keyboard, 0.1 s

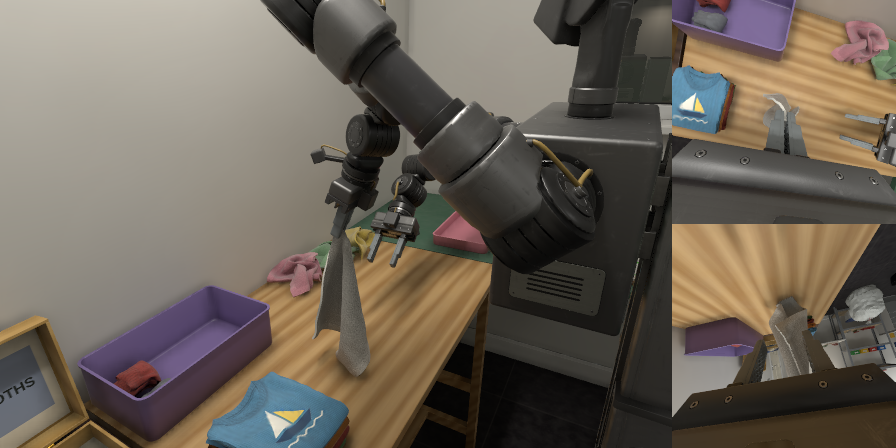R 94 490 980, -41 62 -67, 85 0 -52, 50. L -9 339 816, -32 93 19, 52 0 85, 3. Base. Camera 662, -2 37 93, 100 4 0

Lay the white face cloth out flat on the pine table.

R> a6 f2 s4 k1 q3 x3
